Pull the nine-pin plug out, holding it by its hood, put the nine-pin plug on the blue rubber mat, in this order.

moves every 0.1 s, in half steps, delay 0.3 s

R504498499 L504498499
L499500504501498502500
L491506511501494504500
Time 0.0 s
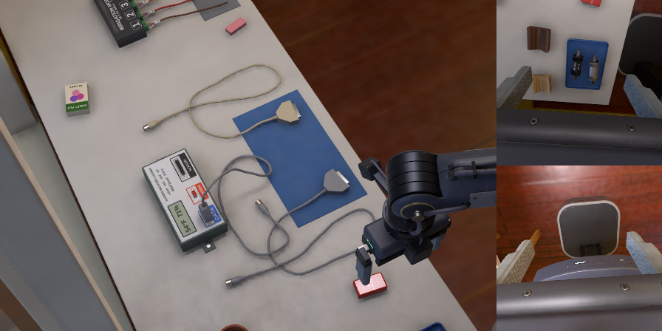C559 R629792475500600500589500545110e705719461 L534787373500600500589500545110e611716373

L477514527502486506500
R502500499 L460524542503478510500
L447532556504470513500
L440538567507466517500
L438540574507466519500
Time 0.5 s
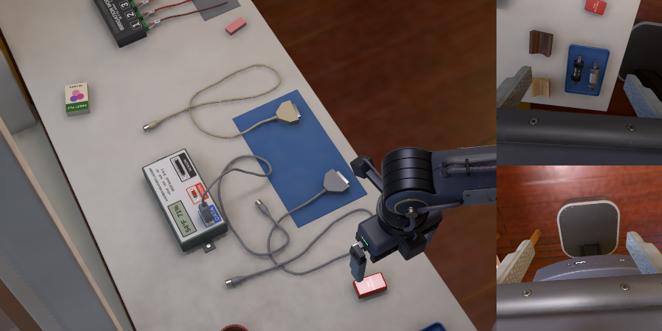C559 R629792474500600500589500545110e705719461 L529790379496600501585503553110e608716373

L439540571505466517496
R504498499 L438542574505464517500
L440540573507464517495
L438542574507466519500
L439542571505466519500
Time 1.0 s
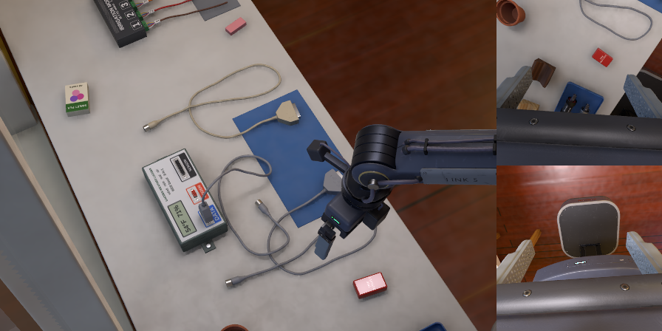C559 R629792475500600500589500545110e705719461 L511802399480598502561511579105e596720377

L439542571505464517500
L442540568505464517497
L442542566505464517500
L445542563507466519500
L446542559507466519500
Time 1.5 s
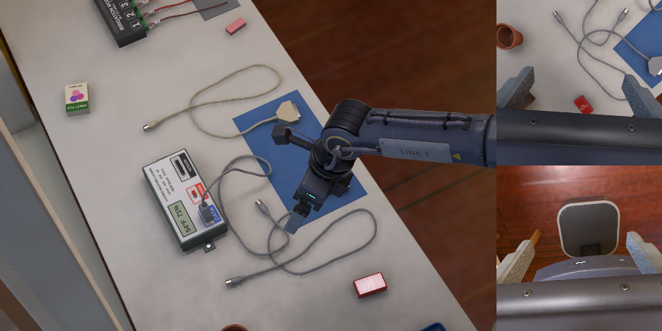C559 R629792475500600500589500545110e705719461 L496812415467594498535514593102e582727386

L447542556505464519497
L450542550505464517500
L452542545505466517500
L454540536505466517500
L455540533505466517500
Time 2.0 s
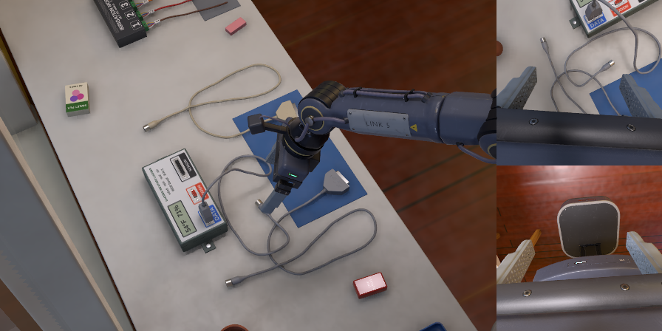C559 R629792475500600500589500545110e705719461 L481824431455589490502512599099e571738403

L458540527505464517500
L462538519505464517497
L465536510505466517500
L470532504505470517500
L477530498503478512500
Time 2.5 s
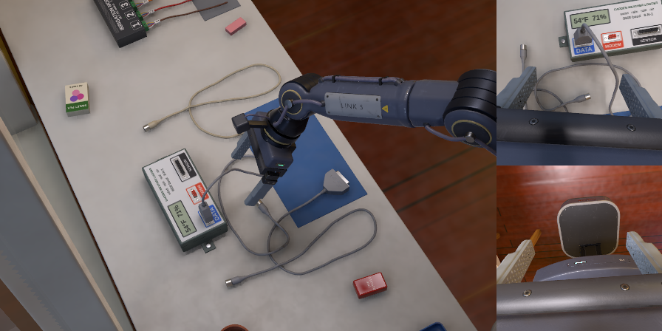C559 R629792475500600500589500545110e705719461 L469835438448583478469506595099e564754420

L482524495502488506500
L488516493
hold
hold
hold
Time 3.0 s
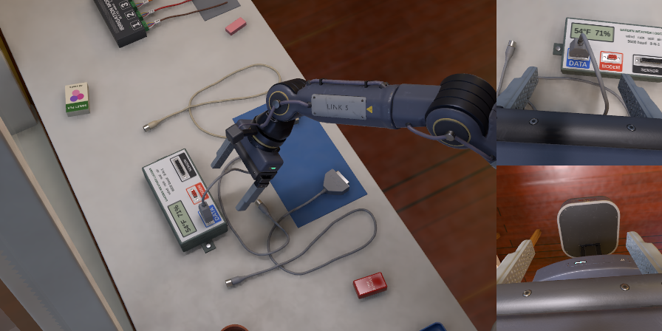C559 R629792474500600500589500545110e705719461 L463843438446579471454501589096e561766425

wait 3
L503494497
hold
L504494499
hold
hold
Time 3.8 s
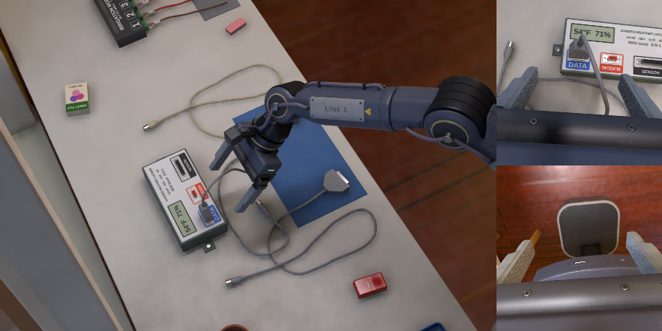C559 R629792475500600500589500545110e705719461 L463842438446579471454501589096e561765425

L498504494
L491514490502500501483
L480526487
L472536483500502500467
L472538483500502500500
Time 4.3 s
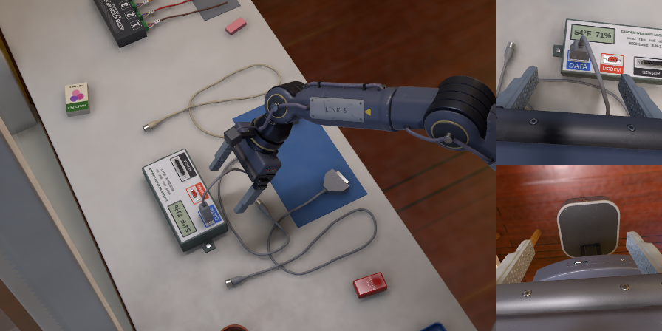C559 R629792474500600500589500545110e705719461 L461844437445579472454500589096e560766425

L477530486500500500460
L482522488501500502500
L484524488501500502487
L485522490
L490516493
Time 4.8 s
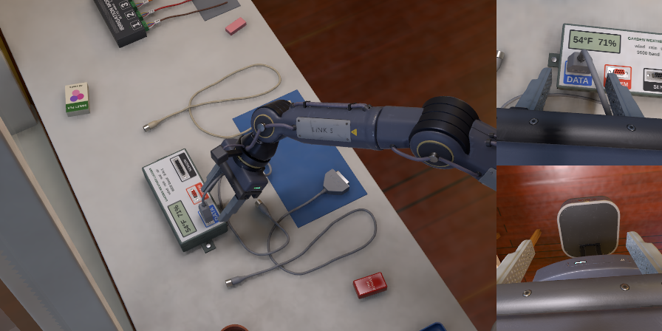C559 R629792474500600500589500545110e705719461 L455852434445579472454500589052e556777423

L495506495
hold
hold
L504498499500500500460
L504498499500500500460
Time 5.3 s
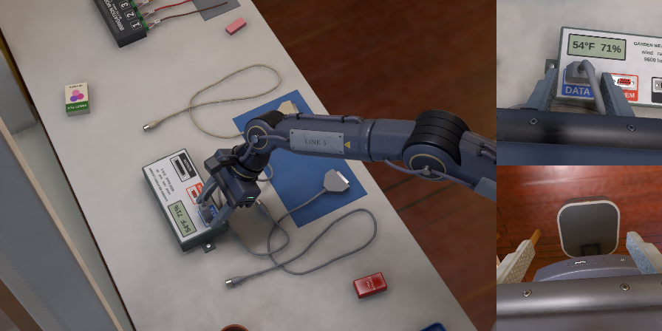C559 R629792475500600500589500545110e705719461 L452856433445579472454499589051e554783422

L502498499500500500460
L501496498500500500460
L501496498500500500468
hold
hold
L501492498
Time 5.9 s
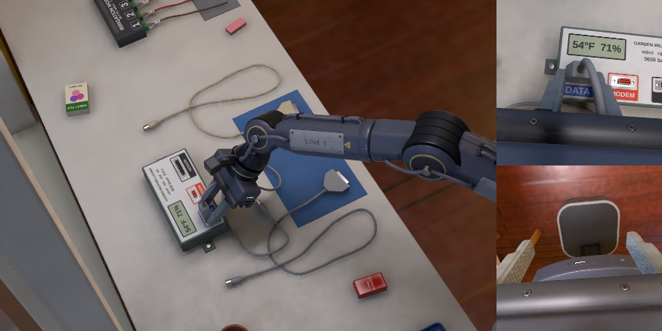C559 R629792475500600500589500545110e705719461 L452856433445579472454500589031e554783422

L501486498
L501480498
L501472498
L501464498
L501458498
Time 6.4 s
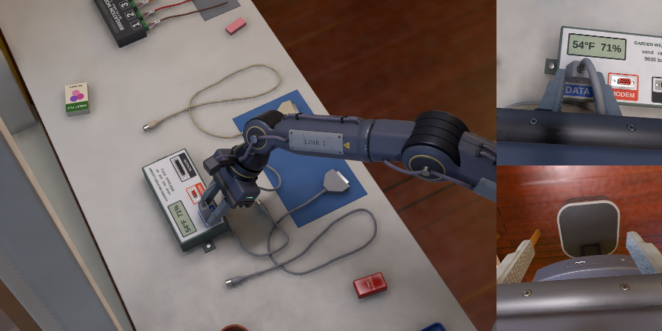C559 R628792475500600500589500545110e705719461 L452856433446580473454500589031e554783421

L504470499
L504486499
L504490499
hold
hold
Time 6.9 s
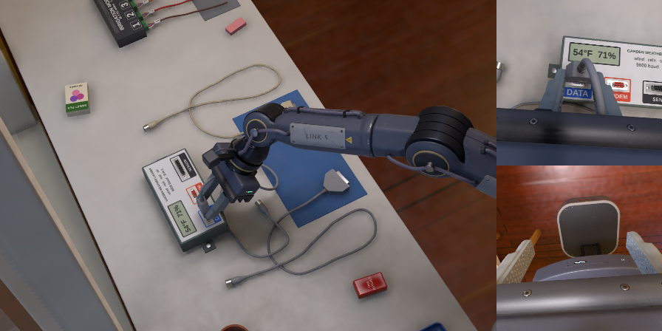C559 R629792474500600500589500545110e705719461 L452849432445579472454500589031e554779421

hold
L505496503504498499500
L510496506510494497500
L518494512517488495500
L525494516523484493500
L531494520528480490500
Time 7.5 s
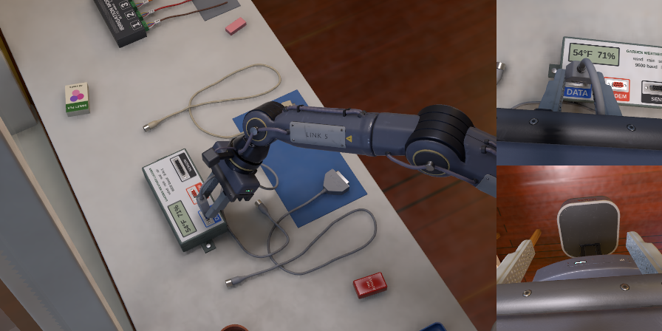C559 R629792475500600500589500545110e705719461 L453849433446579473453498588031e554778421

L536496523530478489500
L536496523530478489500
L536496525530478489500e499478482
L537496527530478489500e498478480
L537498527530478489500
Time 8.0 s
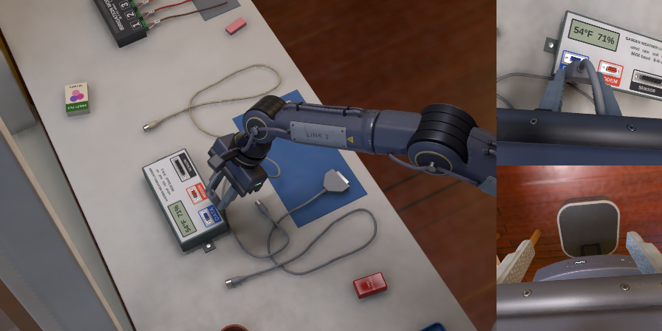C559 R629792474500600500589500545110e705719461 L459849438455588484439483578031e555772418

L537500529530478489500
L537500527529478492500
L537502527531478491500
L537502527530478489500
L537502527530478489500
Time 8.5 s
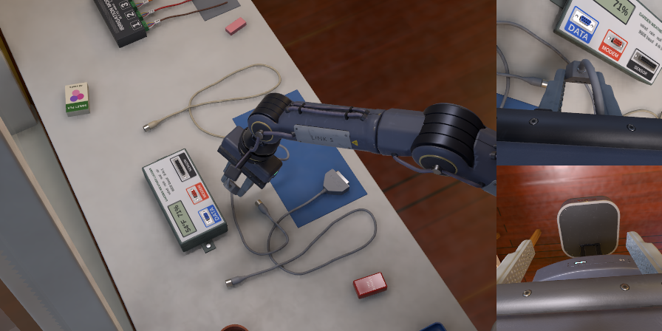C559 R629792474500600500589500545110e705719461 L468849445465594500423471558031e556766414

L535502530530478489500
L535504528530478489500
L535506528530478489500
L532506524529480492500
L532506526531478491500
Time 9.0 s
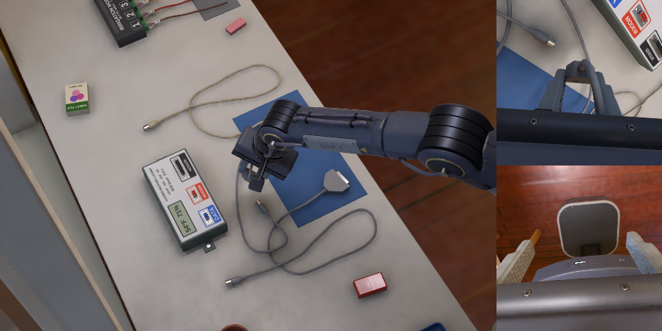C559 R629792474500600500589500545110e705719461 L476850453471594519412466532031e556760409

L530508525531478491500
L527508523530478489500
L527510523530478489500
L525512522531480491500
L524512520531478491500
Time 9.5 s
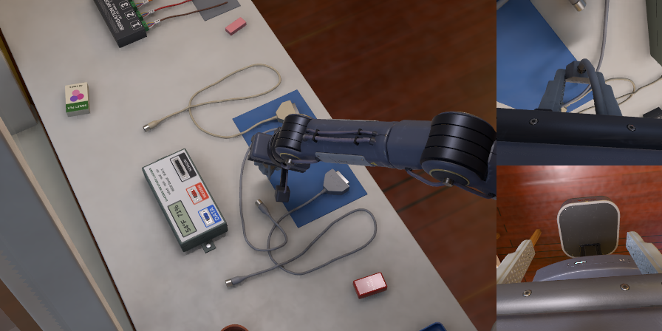C559 R629792474500600500589500545110e705719461 L484853460473588538405469505031e556758402

L521512517530478489500
L519512515530478489500
L515514515531480491500
L514516513531478491500
L511516509529478492500
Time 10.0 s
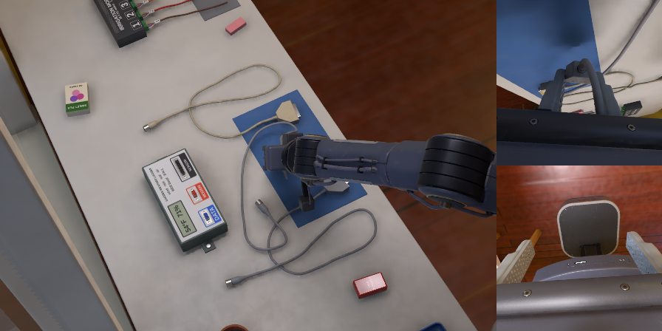C559 R629792474500600500589500545110e705719461 L489856465471578555404480479031e553761393

L508514506526480490500
L504514505524484491500
L501514502519488495500
L502514499512492499500
L502514499
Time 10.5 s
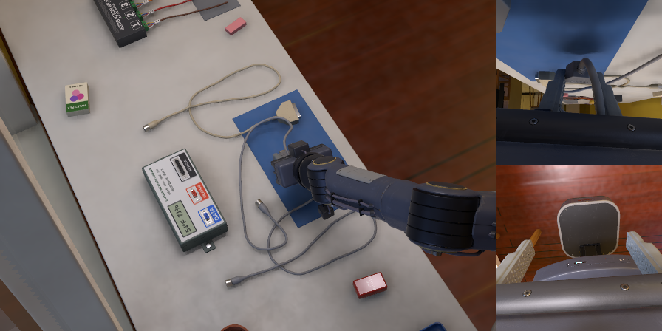C559 R629792474500600500589500545110e705719461 L491861468466565567409495458031e549774379

L504516501
L502510501
hold
hold
hold
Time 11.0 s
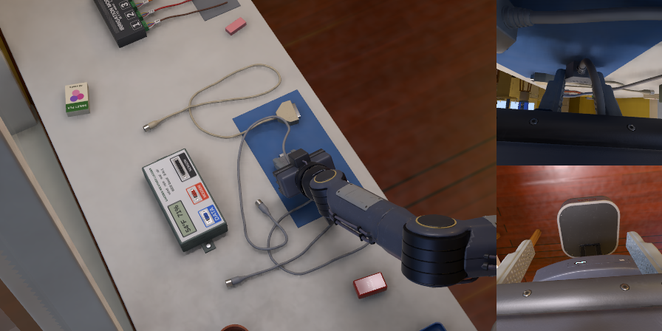C559 R629792475500600500589500545110e705719461 L491865468463561570411500454031e547782375

hold
L502498499500500500540
L502498499500500500540
L502496499500500500540
L504496499500500500540
L504496499500500500535
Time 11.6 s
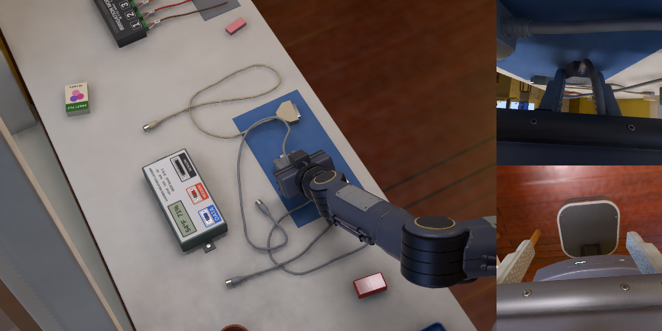C559 R629792474500600500589500545110e705719461 L491866468463561570411500454037e547782375

hold
L502498499
hold
hold
hold
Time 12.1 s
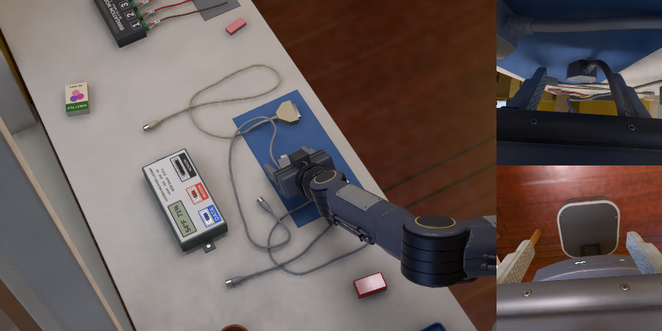C559 R629792474500600500589500545110e705719461 L491866468464561570411500454086e547782375

L502494499
L502488499
L502482499
L504478499
L503470497
L503460497
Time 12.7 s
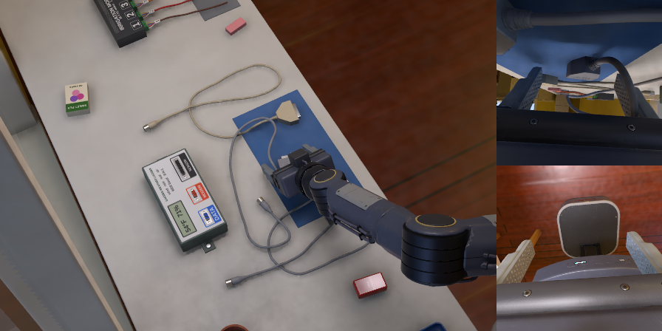C559 R629792474500600500589500545110e705719461 L491864468464561570411500454086e548780375

L505442495
L506424492
L510412485
L512412478
L514422475
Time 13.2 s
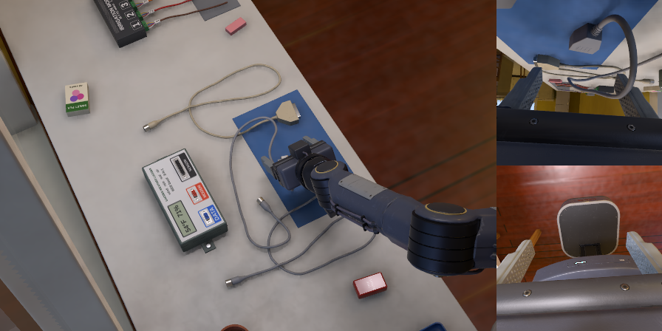C559 R629792475500600500589500545110e705719461 L492852467464561570411500454086e551769376

L511448480
L509470487
hold
hold
hold
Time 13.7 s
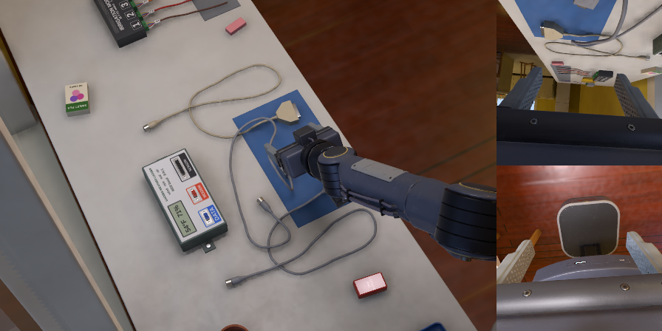C559 R629792474500600500589500545110e705719461 L494836462463561570411500454086e558754374

hold
hold
hold
hold
hold
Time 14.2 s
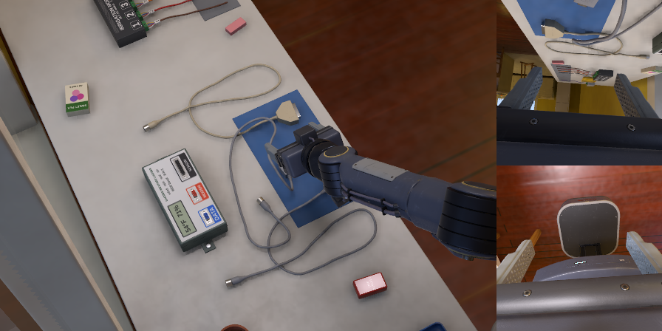C559 R629792474500600500589500545110e705719461 L494836462464561570411500454086e558754374

hold
hold
hold
hold
hold
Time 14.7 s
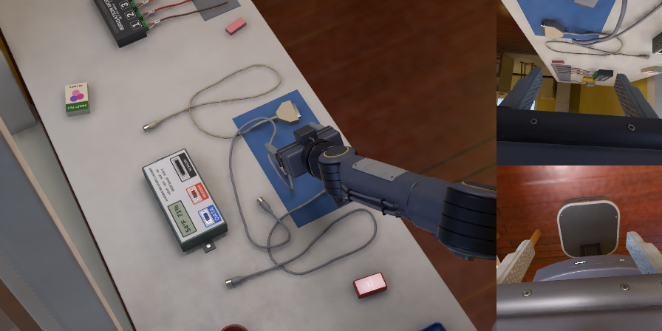C559 R629792474500600500589500545110e705719461 L494836462464561570411500454086e558754374

done
